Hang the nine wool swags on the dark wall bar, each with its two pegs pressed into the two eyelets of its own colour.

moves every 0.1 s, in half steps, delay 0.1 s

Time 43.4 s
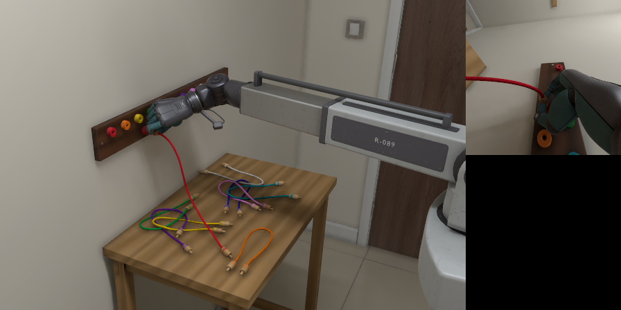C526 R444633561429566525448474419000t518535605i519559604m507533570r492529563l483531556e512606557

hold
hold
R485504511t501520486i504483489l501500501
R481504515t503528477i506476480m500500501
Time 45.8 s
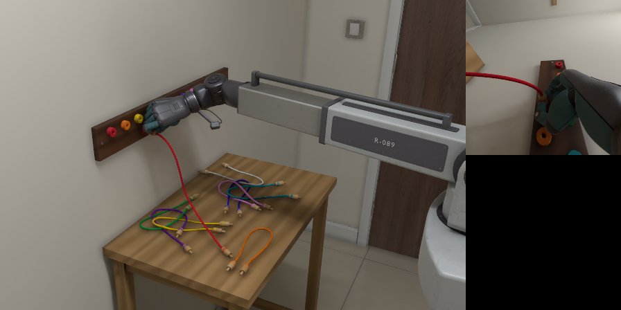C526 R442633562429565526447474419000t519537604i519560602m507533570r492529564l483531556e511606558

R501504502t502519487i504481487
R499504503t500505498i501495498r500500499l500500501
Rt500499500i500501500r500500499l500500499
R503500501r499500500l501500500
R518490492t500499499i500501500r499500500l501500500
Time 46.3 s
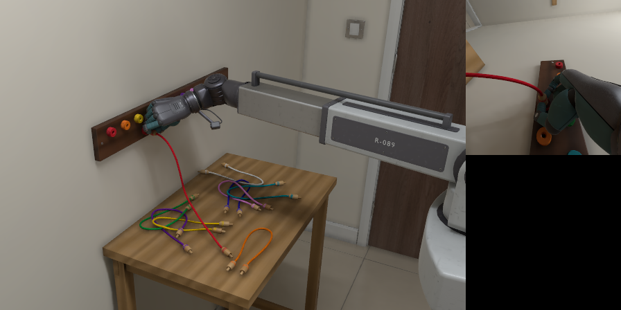C526 R442633562429565526447474419000t519535605i519562603m507533570r492529563l482531556e511606558

R538478481r500500501
R560466469t500496501i499503500r501500500
R579460460t500492501i499507501m500501507r500500503l500500502
R591462455t499492500i499507502m500501511l500500508
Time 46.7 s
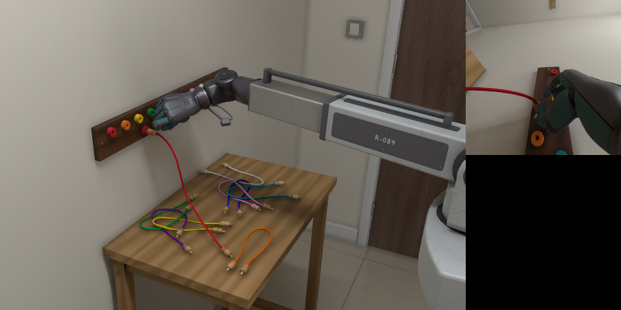C526 R452628557429565526447474419001t519532605i518564603m507533570r492529564l483531556e518603554

R597466452i499504502m500502507r499502509l500501511
R598470450t499498499m499503508r500501506l500500506
R598474450m499502507r500501504l500500506
R594478451m500501503r500501503l500501506
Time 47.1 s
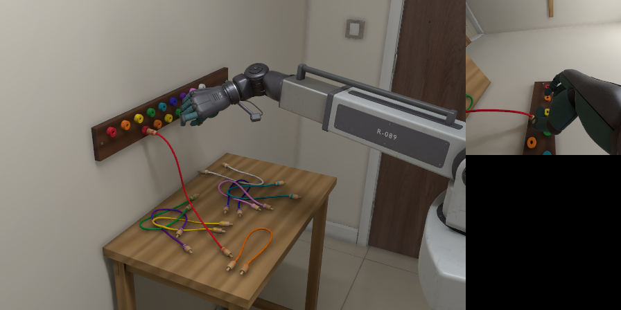C526 R472621547429565526447474419011t518526604i517570605m506535581r492530573l482531565e537597543

R587482455m500501503
R575486462m500501503r499501503l500501502
R561490470m500501503l500501502
R537496484r500500501
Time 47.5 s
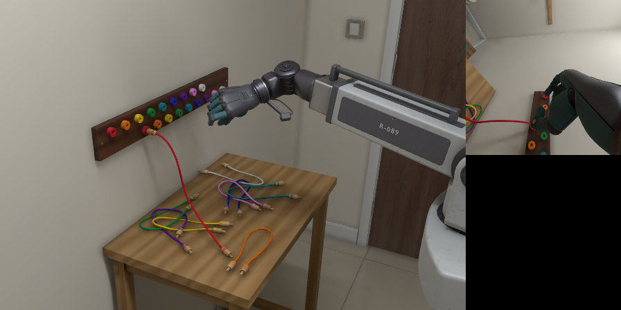C526 R490618538429565526447474419012t518526604i517570605m506536586r491531577l482532569e555594533

hold
hold
hold
hold
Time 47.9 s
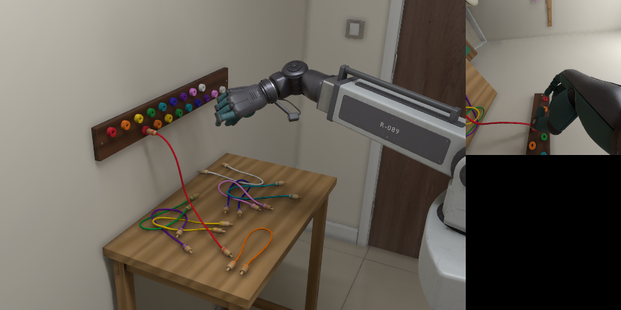C526 R493617536429565526447474419012t518526604i517570605m506536586r492531578l482532570e559593530

hold
B502497500
B508489500
B517477500
R497504508 B525466501
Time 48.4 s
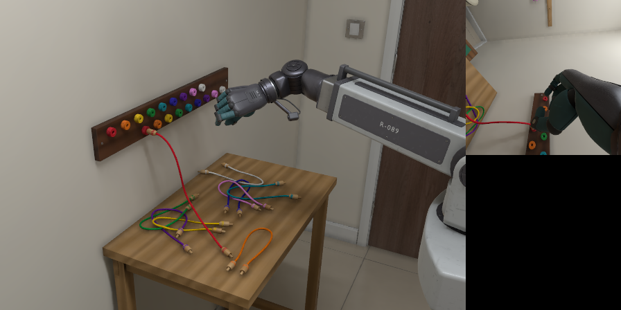C526 R493617537429565526447475419012t518526604i517570605m506536586r492531578l482532570e559593533

B532458501
B535453501
B536451501
B535452501
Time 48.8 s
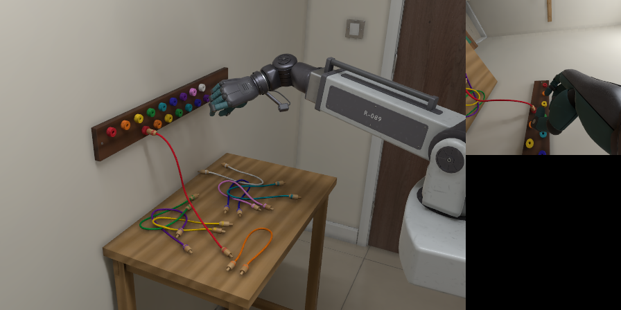C526 R487618561429565525447474419012t518526604i517570605m506536586r492531578l482532570e553593559

B531458501
B525467500
B517478500
B508489500
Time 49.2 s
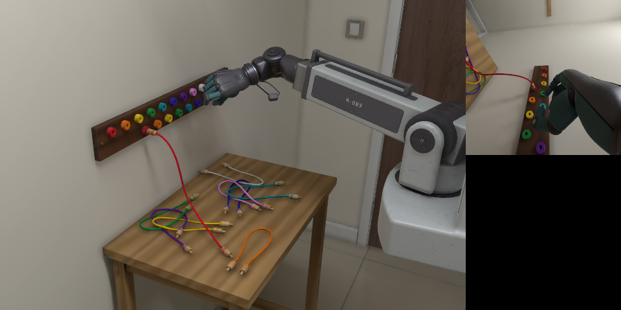C526 R483618580429565525448474419012t518526604i517570605m506536586r492531578l482532570e549593574

hold
hold
hold
hold
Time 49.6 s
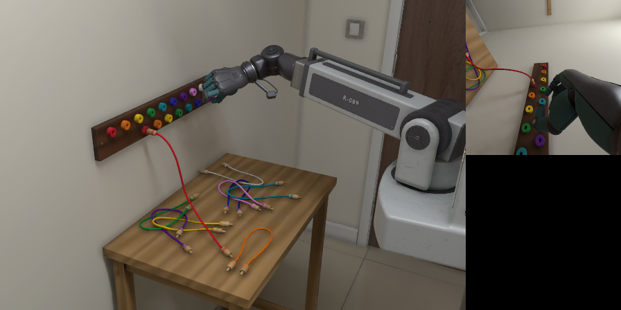C526 R482617582429565525448474419012t518526604i517570605m506536586r492531578l482532570e549593577

R501518487497498493500
R503536468493496484500
R505554452490494474500
R505566443486492464500
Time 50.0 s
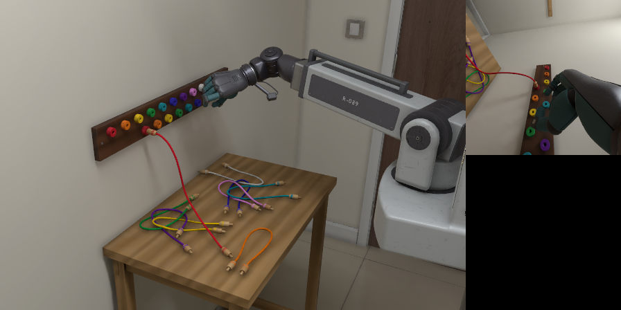C526 R483621579432570523447475419012t518526604i517570605m506536586r492531578l482532570e548594575

R507574438484496459500
R506578434482500455500
R507578433482504455500
R508576435484508459500
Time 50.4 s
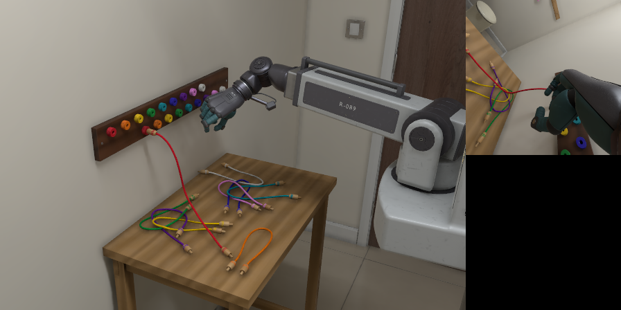C526 R485637566453587513443482420012t518526604i517570605m506536586r492531578l482532570e541599568

R509576437485512461500
R507574438486512463500
R508574439483508462500
R510576439478506460500
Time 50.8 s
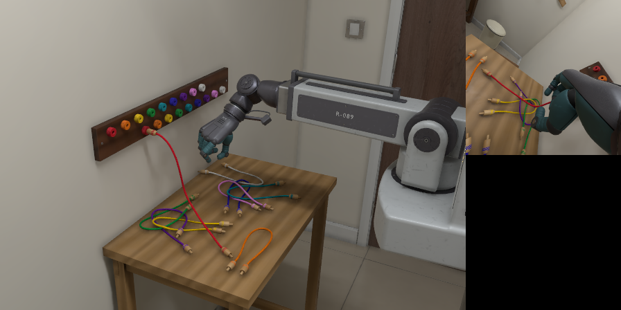C526 R488654551481598505434491426012t518526604i517570605m506536586r492531578l482532570e535607559

R510578439475504459500
R510578439478504460500
R509578441478502461500
R511578440478502466500
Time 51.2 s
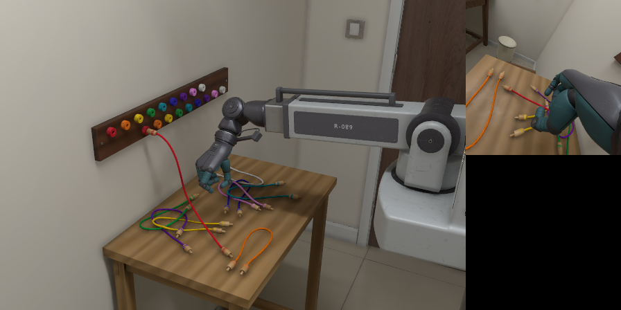C526 R491670538510599489429500429012t518526604i517570605m506536586r492531578l482532570e526619554

R511572447481502471500
R511566456485502476500
R510556465488502483500
R508546474493502490500
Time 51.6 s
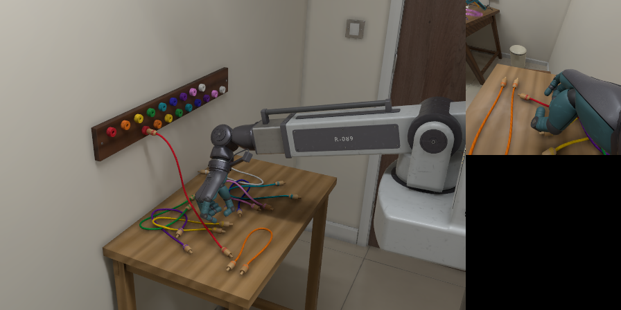C526 R495687524533591475429506430012t518526604i517570605m506536586r492531578l482532570e518637549

R505528487
hold
hold
hold
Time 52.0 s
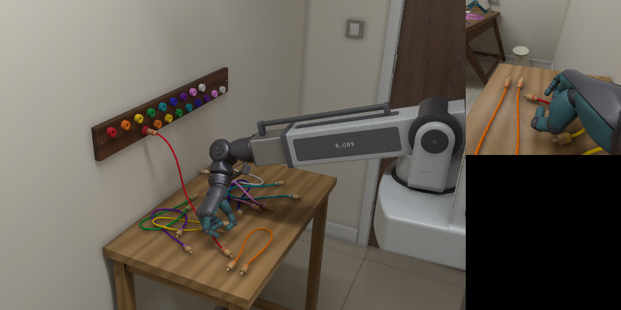C526 R496692522535590473429507430012t518526604i517570605m506536586r492531578l482532570e518640548

hold
R503510483501498502500t500502500i500498500
R504522465502496504500t500503499i501497499r500500499
R505534463502494504500t500507498i501493497m500499497r500499497l501500498
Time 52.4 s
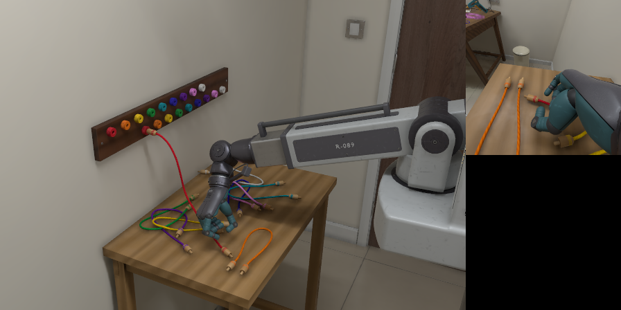C526 R496693519535590474430507429011t518527604i517569605m506536586r492531578l482532570e519640547

R505542472503494503500t499500500i500499500m500500501r500500499l501500500
R502538486t500504499i501495498m500499499r500499498l501500499
R500528496t500498501i500500501m500501502r500500501l500500502
R500516500t500502501i500496500
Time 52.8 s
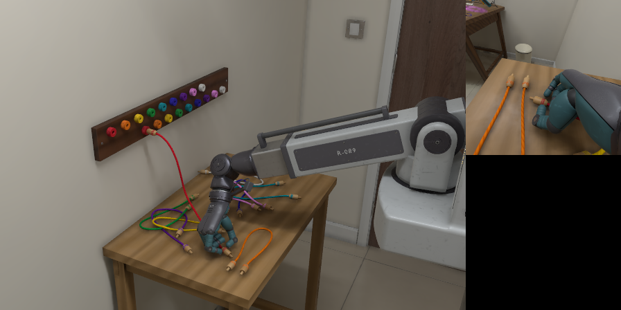C526 R497701514534591477432507427004t517531603i518564604m507536586r492531577l482532569e519646541

R500508500t500503501i500496501
R498504501
Rt500504500i501495499
R501502502t500502498i500497498
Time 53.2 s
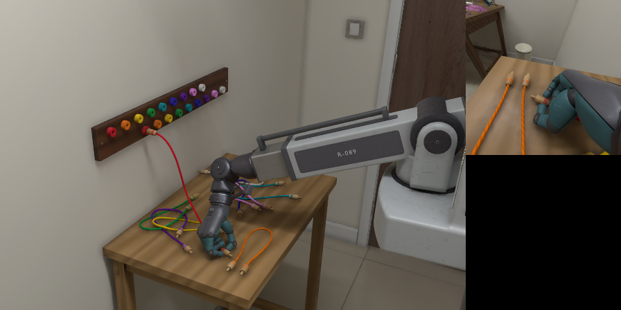C526 R497703514534591477432507427001t517532604i519560605m507537587r492531578l482532571e519648541

R501504502t501508496i502492495m500498497r500499497l501500497
Rt502514493i503487492m500498496r500499496l502499496
Rt502515492i503486491m500498496r500499496
Rm500498496r500499496l502499496
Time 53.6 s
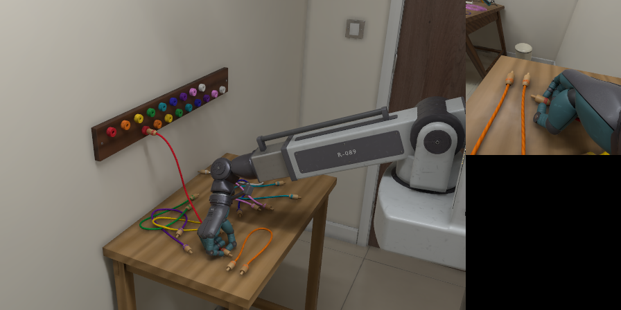C526 R497703514534591477432507427000t518534604i519558603m507535584r492530576l483531567e519648541

Rt501515492m500498496r500499496l502499496
R498498501t501517491i503484490m500499496r500499496l501499496
R496478502500502500500t503525482i506477481m500499496r500499496l501500497
R492454501500508500500t504527479i506476478m500499496r500499496l500500497
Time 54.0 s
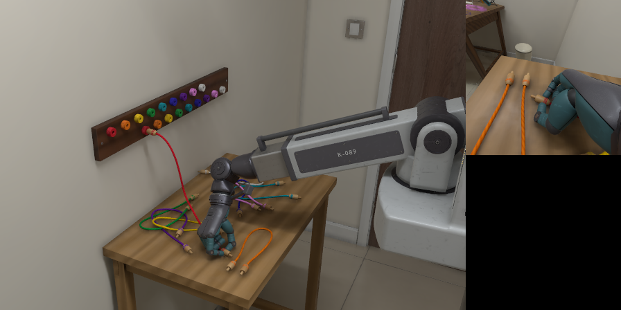C526 R497703514534591477431507428000t517535604i519559604m507533579r492529572l484530562e519648541

R485436505500524500500t504524483i505479483m500499496r500499496l501500497
R478428505501540497500t503520486i504484488m500499496r500499496l500500496
R472426506501552497500t502519487m500499496r500499496
R470430507501556497500t503522484i505482486m500499496r500500496
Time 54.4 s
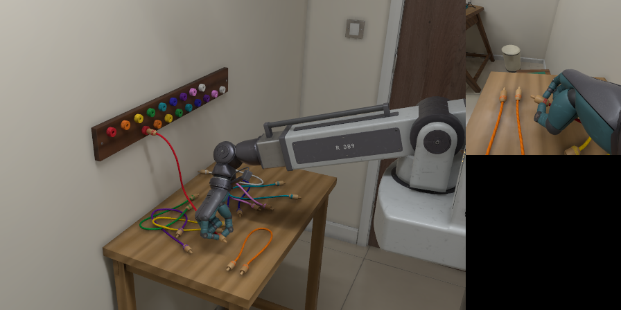C526 R492687514528591470415509448000t518535605i519557603m507532574r492528567l483530557e524635540

R468438508499554494500t503524481i505479483m500500497l500501499
R468442506499552487500t504527478i506478480
R468446506499552483500t504529475i506476477m500501498r500501498
R468446506498552481500
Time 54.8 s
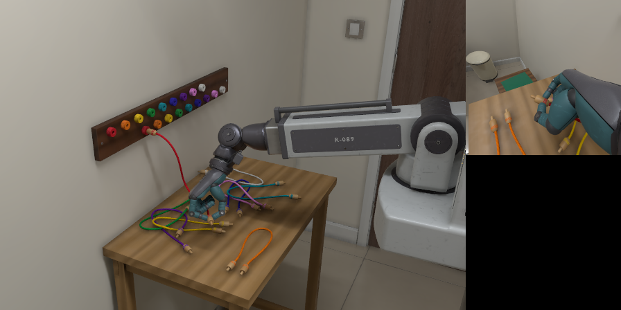C526 R487676515522589461403515479000t518535605i519557603m507532571r492528565l483531556e526626537

R468450506501554482500
R468450506503556483500
R468452508506560484500
R468454506508564488500
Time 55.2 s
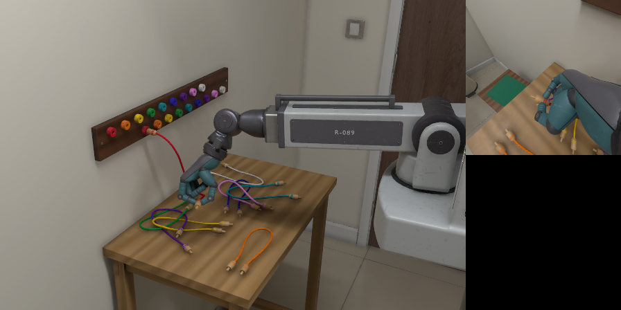C526 R479664516515587454407529523000t517536605i519558603m507532569r492529564l483531556e523612530

R468454506508566494500
R466454507509566500500
R466456507510566507500
R465458505508564512500
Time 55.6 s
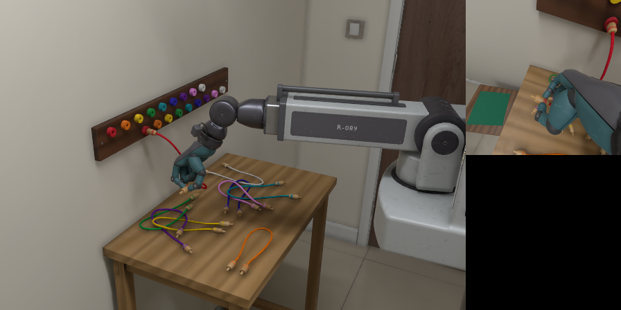C526 R471654517495590457429527565000t517536605i519558603m507532569r492529564l483531556e521604520

R465458505505562515500
R461456506500560515500
R459456507499558512500
R458458508497558503500
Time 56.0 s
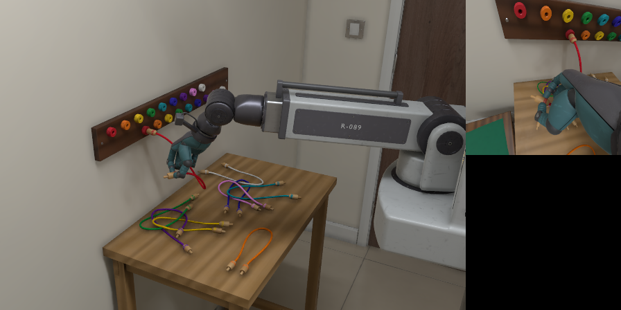C526 R464646518471589465456521588000t517536605i519558603m507532569r492529564l483531556e519600513

R456458509496560500500
R454458510496560500500
R452456510496558502500
R448456512496558502500
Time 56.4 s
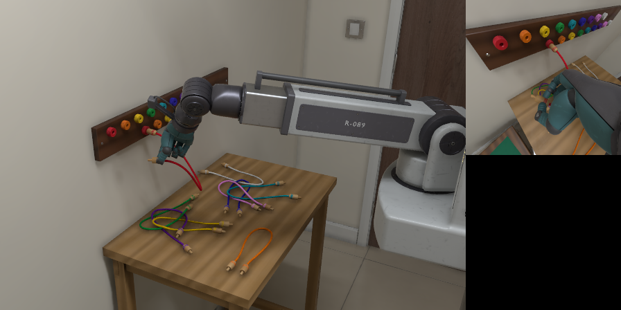C526 R454637519458588478497523597000t517536605i519558603m507532569r492529564l483531556e506593505

R445458514496554502500
R442460517498550501500
R445468518498542501500
R449474518498534501500
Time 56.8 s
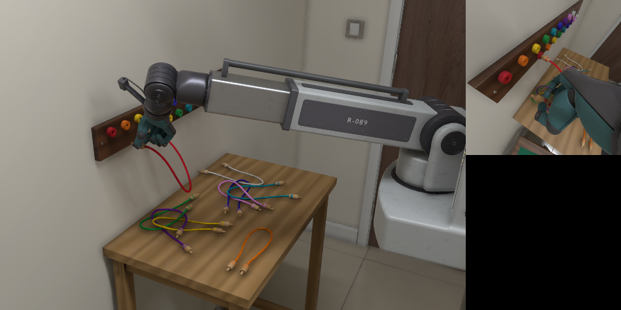C526 R443628523452588493533525591000t518536605i519558603m507532569r492529564l483531556e488585501

R457484517498520501500
R468492517
R483498512t503526476i506476478
R494500507t502523480i505478482r499500498l501500500
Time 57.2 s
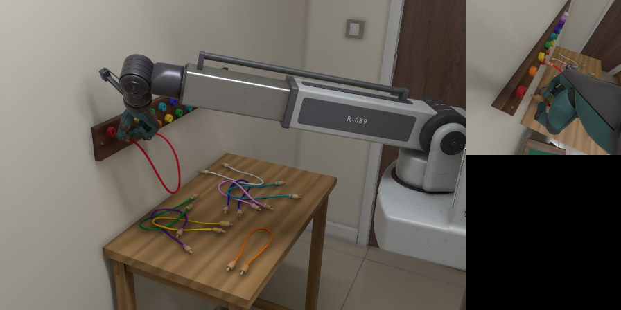C526 R435625526451587499544526586000t518536606i519558603m507532569r492529564l483531556e475581502

R499500503t501519484i504481486m500499498r500500497l500500498
Rt500515488i503485490
Rt500513490i503486491m500500499r500500498l501500500
Rm500501501r499500500l501500502
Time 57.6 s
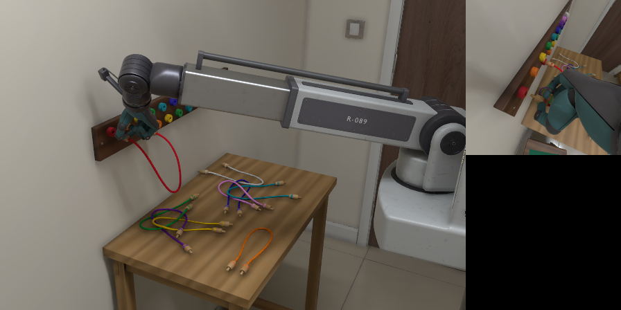C526 R434625526451587499544526586000t519536606i519558603m507531568r492528562l483531554e474581502

hold
hold
hold
hold
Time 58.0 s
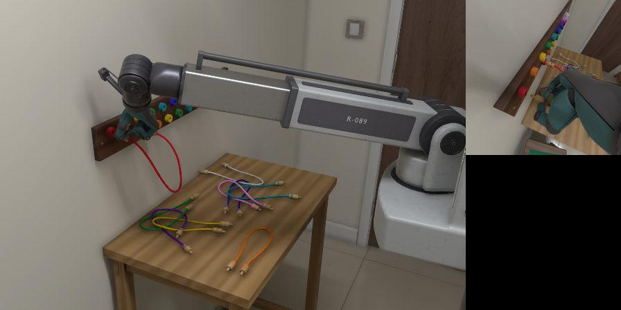C526 R434625526451587498544526586000t519535606i519558603m507532569r492528563l483531555e474581502

hold
hold
R496496506498492495500
R493492508496486491500
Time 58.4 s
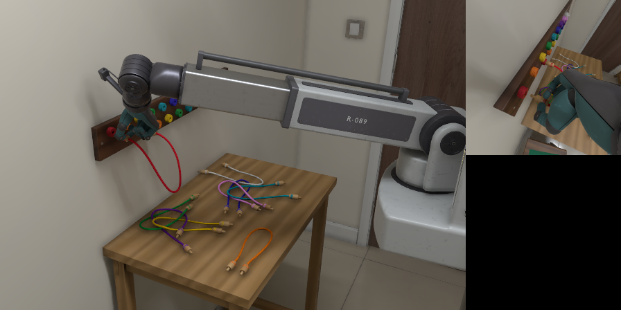C526 R434625526452587498543526586000t519535606i519558603m507532569r492528563l483531555e474581502

R491494509
R492498506
R492500506
R490500507
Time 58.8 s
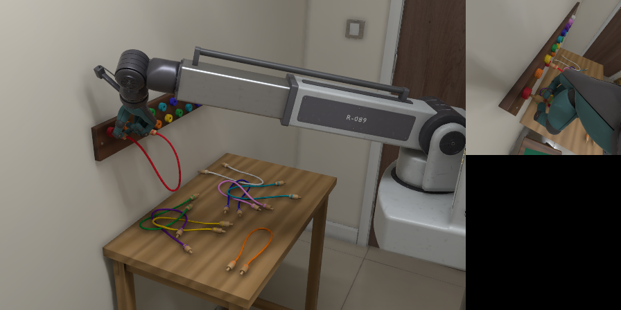C526 R432624527455589494539526588000t519535606i519558603m507532569r492528563l483531555e472579505

R492500506
R494500505
Rt501517487i504484488m500500501l500500502
Rt501520485i504481486
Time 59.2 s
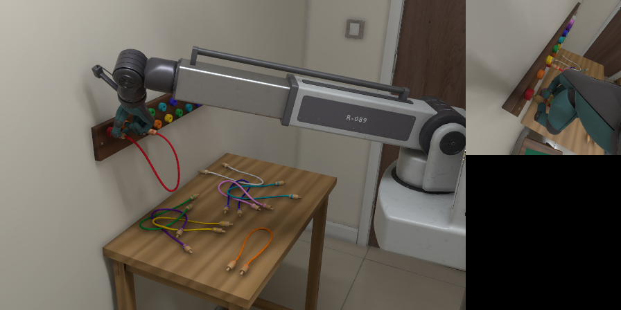C526 R431624527455589494539526588000t518535605i519558603m507532569r492528563l483531555e471579505

Rt502522483i505479483
Rt503525480i506477480l501500501
R495500504t504529474i507474474
R494498507497498499500t504530472i507474473r500501499
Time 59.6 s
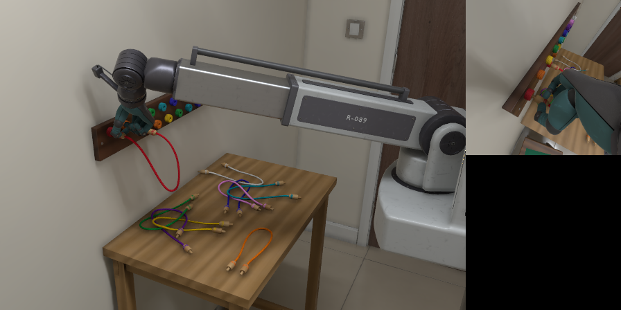C526 R431624527455589494539526588000t518535606i519558603m507532570r492528563l482531556e471579505

R494498507
R496502506i507473472
R494506507
R490506507
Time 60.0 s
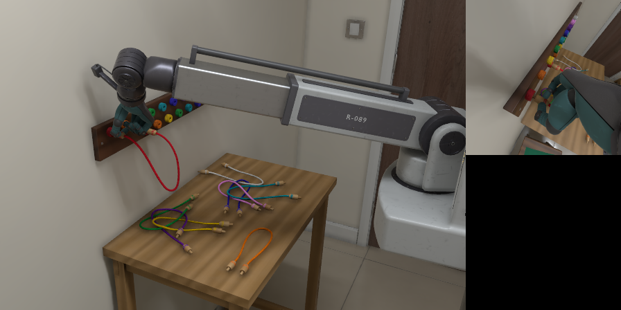C526 R431624528455589493538526588000t518536606i519558603m507532570r492529564l483531556e470579506

R486502508
R483500510500500500500
R481500511
R481502511
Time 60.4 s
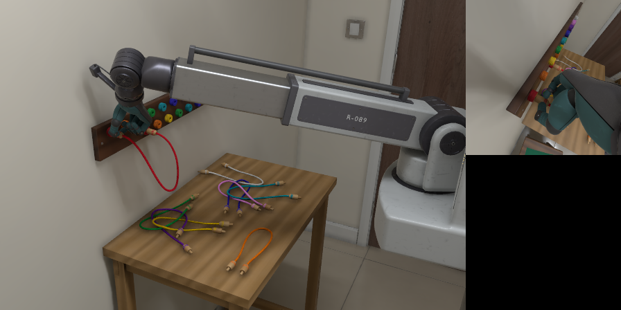C526 R430624528455589493539526588000t517536605i519559603m507532570r492529564l483531556e469579506

R480504513
R482504513i508472474
R483506512
hold
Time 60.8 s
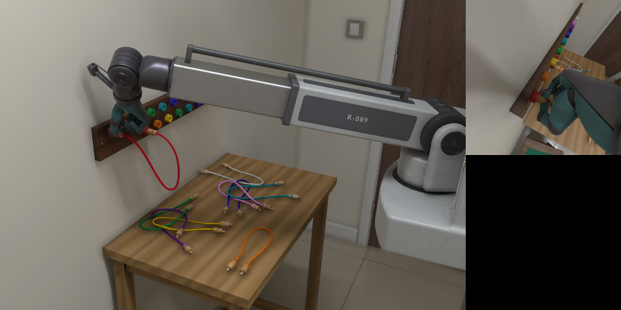C526 R429623528455589493539526588000t514537604i519560603m507532570r492529564l483531556e467579507

hold
R495506504
R504506500
R506506499
